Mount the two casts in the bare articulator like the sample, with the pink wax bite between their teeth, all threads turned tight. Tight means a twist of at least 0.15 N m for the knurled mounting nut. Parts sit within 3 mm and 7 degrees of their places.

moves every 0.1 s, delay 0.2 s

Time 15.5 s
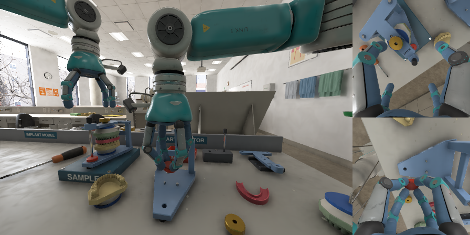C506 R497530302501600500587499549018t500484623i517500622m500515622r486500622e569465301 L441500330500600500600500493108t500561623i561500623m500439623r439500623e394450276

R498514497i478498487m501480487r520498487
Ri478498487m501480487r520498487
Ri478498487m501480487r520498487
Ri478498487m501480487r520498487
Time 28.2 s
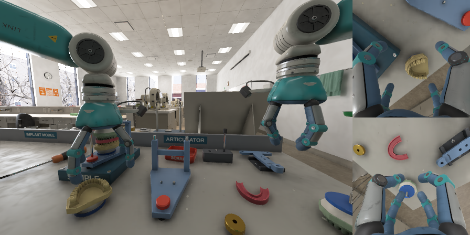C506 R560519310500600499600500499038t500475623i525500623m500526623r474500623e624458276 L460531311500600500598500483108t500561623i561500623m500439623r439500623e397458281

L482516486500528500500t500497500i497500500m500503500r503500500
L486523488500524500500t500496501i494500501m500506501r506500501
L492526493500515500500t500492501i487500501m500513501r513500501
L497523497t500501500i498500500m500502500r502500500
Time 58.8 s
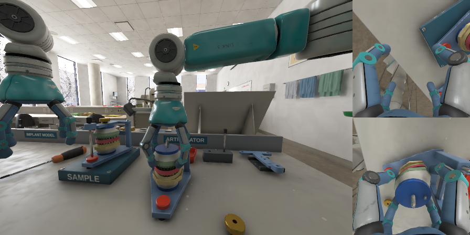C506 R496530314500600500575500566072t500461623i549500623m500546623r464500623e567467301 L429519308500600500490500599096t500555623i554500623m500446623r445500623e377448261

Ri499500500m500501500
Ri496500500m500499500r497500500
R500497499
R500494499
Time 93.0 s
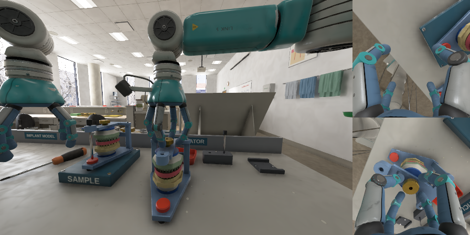C506 R496520315500600500530500595038t500474623i526500623m500526623r474500623e567465301 L429520308500600500490500599096t500555623i554500623m500446623r445500623e377448261

R500499499501441500500t500503500i497500500m500496500r505500499e501501500
R500499499500441500500t500504500i496500500m500495500r506500499
R500498499500445500500r506500500
R500498499501465500500t500504500i496500500m500495500r505500500
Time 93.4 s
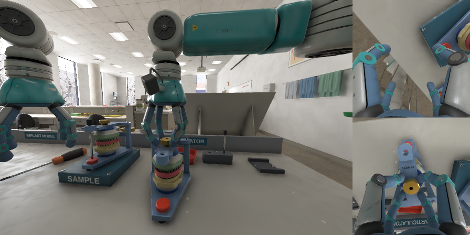C506 R496520315500600500446500584038t500474623i526500623m500526623r474500623e567467301 L429520308500600500490500599096t500555623i554500623m500446623r445500623e377448261

R500499499501486500500t500504500i496500500m500495500r504500500
Rt500504500i496500500m500495500r505500500
Rt500501500i499500500m500499500r501500500
R500499499500505500500t500504498i494500497m500494497r506500497
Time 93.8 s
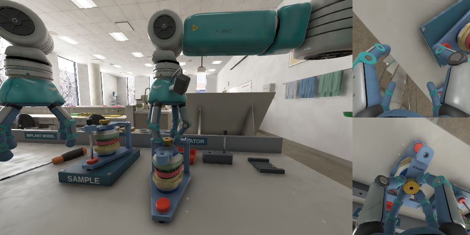C506 R496520315500600500411500545028t500479623i522500623m500520623r480500623e567468301 L429520308500600500490500599096t500555623i554500623m500446623r445500623e377448261

R500499499500525500500t500507496i489500495m500489494r511500494
R500499499499546500500t500506497i491500496m500491496r510500496
R500498499499557500500t500505498i493500497m500493497r508500497
R500498499500559500500i494500498m500495498r507500498
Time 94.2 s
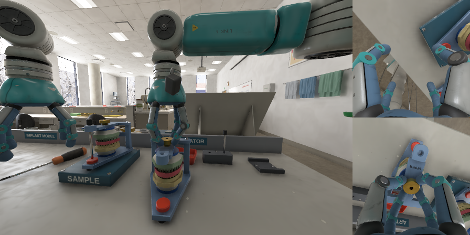C506 R496520315500600500418500558026t500480623i521500623m500519623r481500623e567467301 L429520308500600500490500599096t500555623i554500623m500446623r445500623e377448261

R500499499500559500500t500504499r506500498
R500499499499559500500i495500498
R500499500499559500500m500495498
R500499500500560500500
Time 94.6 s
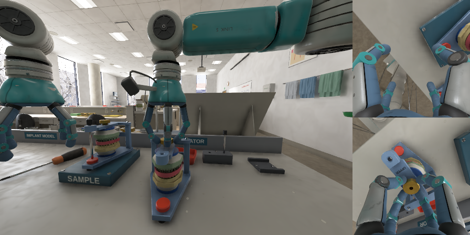C506 R496520315500600500500500600026t500479623i520500623m500519623r481500623e567466301 L429520308500600500490500599096t500555623i554500623m500446623r445500623e377448261

R500499499500560500500m500496498e499490498
R500499499500559500500
R500499499500559500500
R500499500500559500500
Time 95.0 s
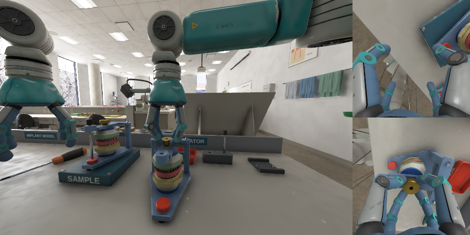C506 R496520315500600500577500564026t500479623i521500623m500519623r481500623e567463300 L429520308500600500490500599096t500555623i554500623m500446623r445500623e377448261

R500499500499559500500
R500499500499560500500i496499498r506499497
R500499500500560500500
R500499500500559500500
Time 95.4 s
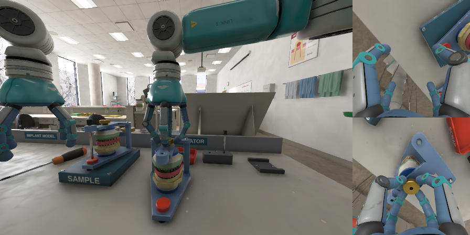C506 R496520315500600499598500483026t500480623i520500623m500519623r481500623e566459300 L429520308500600500490500599096t500555623i554500623m500446623r445500623e377448261

R500499499500559500500
R501499499500560499500e497488496
R501499499499559500500
R500499499499559500500
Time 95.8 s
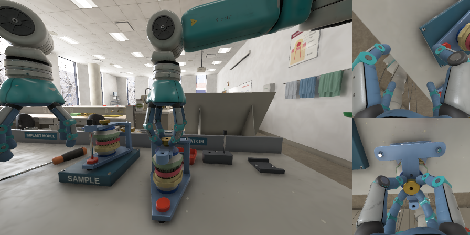C506 R496520315500600500559500419026t500480623i521500622m500519622r481500623e566456299 L429520308500600500490500599096t500555623i554500623m500446623r445500623e377448261

R501499499500559500500
R501499499500559499500i496499499m500496499r506499498
R501499499499560500500i496499499r506499498
R500499499499560500500i496499499r506499498e494486494
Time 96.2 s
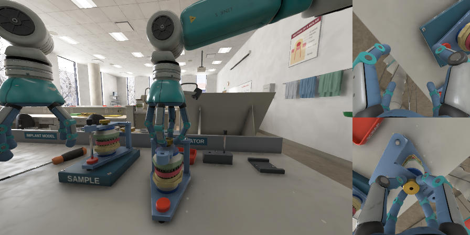C506 R496520315500600500466500406026t500480623i521500622m500519622r481500623e564451297 L429520308500600500490500599096t500555623i554500623m500446623r445500623e377448261

R500500499499559500500i496499499r506499498
R500500498500555499500
R500499498500535500500
R500499498500513500500
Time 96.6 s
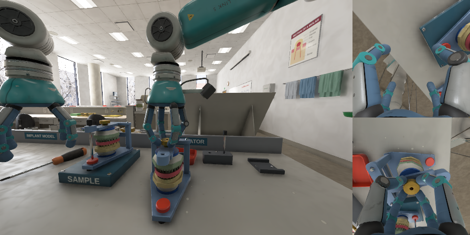C506 R496521315500600500406500466026t500480623i521500623m500520623r481500623e562446295 L429521308500600500490500599096t500555623i554500623m500446623r445500623e378448261

hold
hold
Rt500503499i497499499m500496499r504499498
Rt500501500i499500500m500499500r502500500
Rt500499500i501500500m500501500r499500500
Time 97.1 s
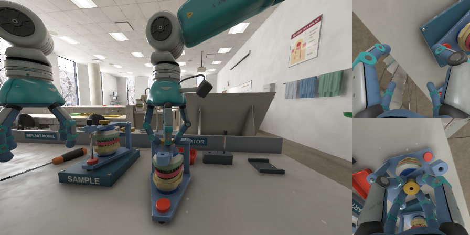C506 R496520315500600500401500486027t500480623i521500623m500520623r481500623e561444293 L429521308500600500490500599096t500555623i554500623m500446623r445500623e377448261

Rt500498500i502500500m500502500r498500500
Rt500497500i504500500m500504500r497500500
Rt500496500i504500500m500504500r496500500
Rm500504500
Rr497500500
Rt500499500m500502500
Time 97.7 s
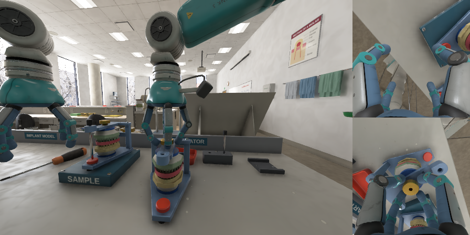C506 R496521315500600500401500486033t500477623i524500623m500523623r477500623e561444293 L429521308500600500490500599096t500555623i554500623m500446623r445500623e377448261

Rt500499500i501500500r498500500
R500499500500496500500
R500499500500476500500
R500498499500454500500
R500498499501443501500
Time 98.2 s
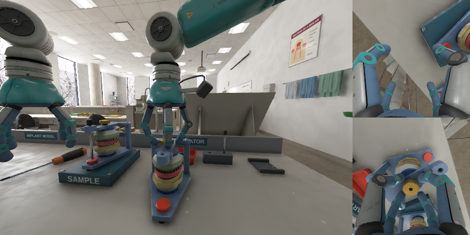C506 R496521315500600500401500486038t500474623i525500623m500526623r474500623e561444294 L429521308500600500490500599096t500555623i554500623m500446623r445500623e377448261

R500498499501441501500
R500498499500441500500
R500498500500441500500
R500499500501440500500
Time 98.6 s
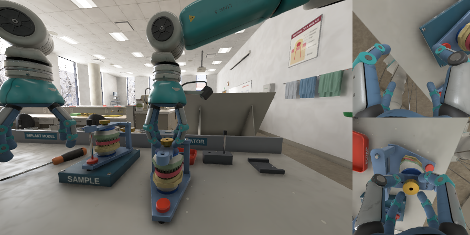C506 R496521315500600500439500421038t500474623i526500623m500526623r474500623e564449296 L429521308500600500490500599096t500555623i554500623m500446623r445500623e377448261

R501499499501441500500
R500499498501441500500
R500499499501441500500
R500498499500440500500
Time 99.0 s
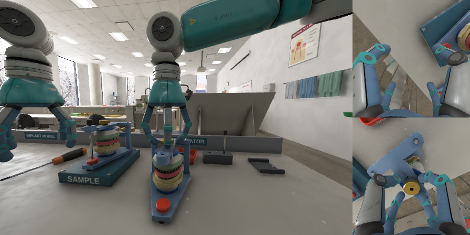C506 R496521315500600500522500402038t500474623i526500623m500526623r474500623e565454298 L429521308500600500490500599096t500555623i554500623m500446623r445500623e377448261

R500498499500441500500
R500499499501441500500e501507502
R500499499501440500500
R500498499500440500500
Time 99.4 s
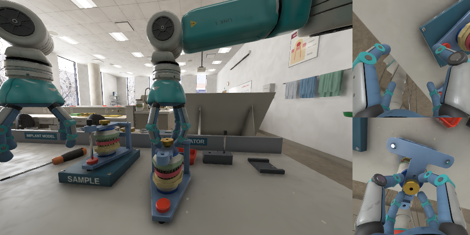C506 R496521315500600500589500454038t500474623i526500623m500526623r474500623e566459299 L429521308500600500490500599096t500555623i554500623m500446623r445500623e377448261

R500498499500441500500
R500499499500441500500
R500499499500441500500
R500499500500441500500
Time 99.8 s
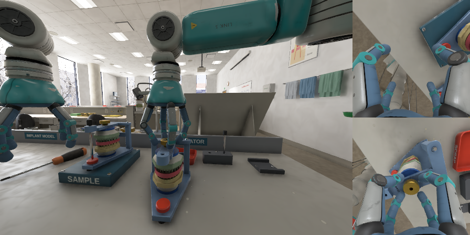C506 R496521315500600500592500539038t500474623i526500623m500526623r474500623e566462300 L429521308500600500490500599096t500555623i554500623m500446623r445500623e377448261

R500498500501441501500
R501499499501441501500e501504501
R501498499501441500500
R500498499501440500500
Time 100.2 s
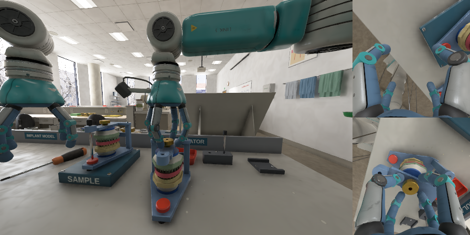C506 R495521315500600500529500596038t500474623i526500623m500526623r474500623e567466301 L429521308500600500490500599096t500555623i554500623m500446623r445500623e377448261

R500498499500441500500t500505500i497500500m500496500r505500500
R500499499500440500500i496500500m500495500r506500500
R500499499501445500500t500505500m500495500
R500499499501465500500t500505500i496500501m500495500r506500500
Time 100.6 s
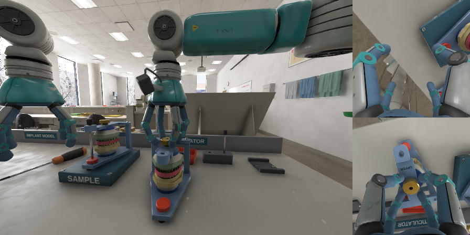C506 R496520315500600500445500584037t500475623i526500623m500525623r474500623e567467301 L429520308500600500490500599096t500555623i554500623m500446623r445500623e377448261

Rt500505500i496500501m500495500r506500500
R500499499500498500500t500501500i495500500m500495500r506500500
Ri494500499m500500499r501500499
R500499500500504500500t500505498i494500498m500494498r506500497
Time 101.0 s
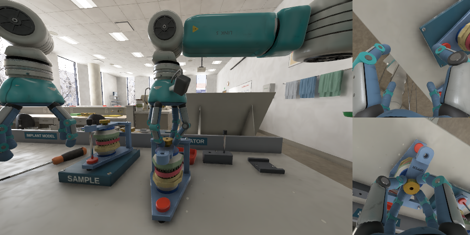C506 R496520315500600500410500545027t500480624i522500624m500520624r480500624e567469302 L429520308500600500490500599096t500555623i554500623m500446623r445500623e377448261

R500499499500524500500t500509496i490500495m500490495r511500494
R500499499500546500500t500508497i492500496m500491496r510500496
R500499499500557500500t500505498i494500497m500494497r507500497
R500498499499559500500i495500498m500494498e498492499
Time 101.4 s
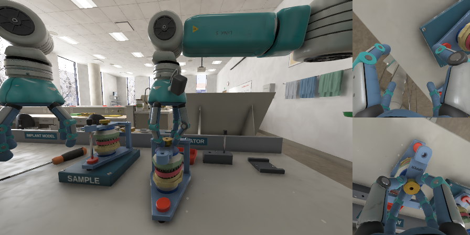C506 R496520315500600500418500557025t500481624i520500624m500519623r481500623e567468301 L429520308500600500490500599096t500555623i554500623m500446623r445500623e377448261

R500498499499560500500m500495498r506500498
R500498500500559500500
R500499500500559500500
R500499499500559500500
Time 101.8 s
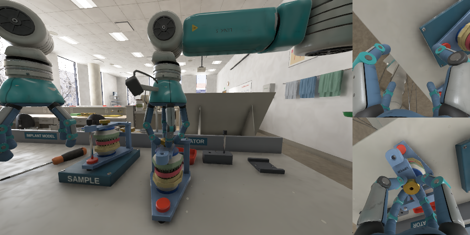C506 R496521315500600500478500598025t500481623i520500623m500519623r481500623e567466301 L429520308500600500490500599096t500555623i554500623m500446623r445500623e377448261

R500499499499560500500
R500499500499559500500
R500499500500559500500e499491498
R500499499500560500500
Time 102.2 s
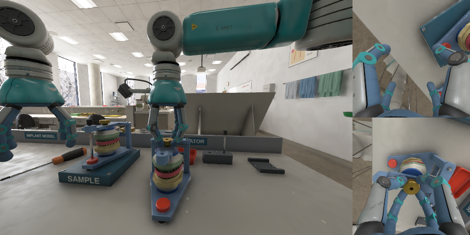C506 R496521315500600500569500573025t500481623i520500623m500519623r481500623e567464301 L429520308500600500490500599096t500555623i554500623m500446623r445500623e377448261

R500499499500560500500
R500499500500559500500m499494498r508500497
R500499500500559500500
R500499499499560500500
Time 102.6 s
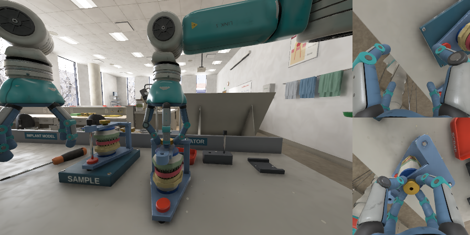C506 R496521315500600500600500493025t500481623i520500623m500519623r481500624e566460300 L429520308500600500490500599096t500555623i554500623m500446623r445500623e377448261

R500499499499559500500m499493498e498490497
R501499499500559500500i494500498m499493498
R501499499500559499500m499493498
R501499499499559500500m499494498
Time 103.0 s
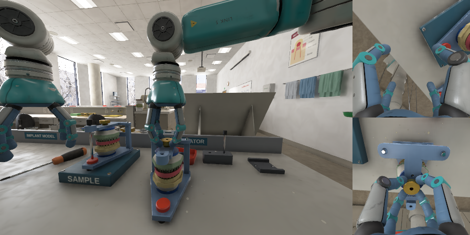C506 R496521315500600500559500419025t500481623i520500623m500519623r481500623e566457299 L429520308500600500490500599096t500555623i554500623m500446623r445500623e377448261

R500499499499560500500
R500499499500560500500
R500499499500559499500e494486494
R501500499499559499500
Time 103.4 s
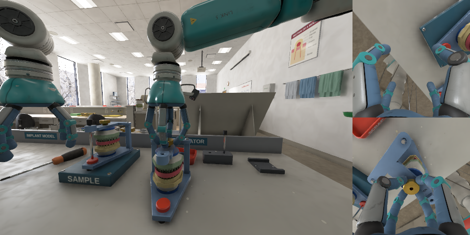C506 R496521315500600500476499403025t500481623i520500623m500519623r481500624e565452297 L429520308500600500490500599096t500555623i554500623m500446623r445500623e377448261

R500500499499559500500
R500500498500555500500m499493497
R500499498500535500500
R500499498500513500500
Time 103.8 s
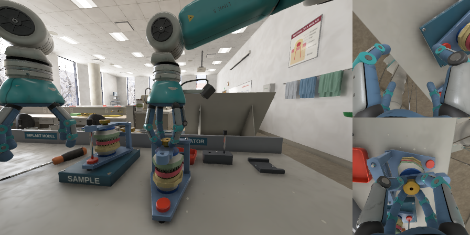C506 R496521315500600500410500456025t500481623i520500623m500519623r481500623e562447295 L429520308500600500490500599096t500555623i554500623m500446623r445500623e378448261

R500499499500502500500m499494498
hold
hold
Rt500504498i496500498m499495498r506500498
